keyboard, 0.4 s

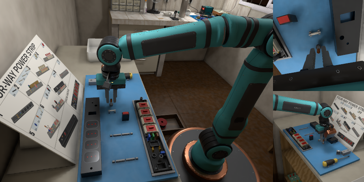R -69 465 534, 0 100 0, -98 0 -20, 19. Camera 514, 5 61 79, 100 -9 0

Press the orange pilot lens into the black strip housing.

> k1 x19
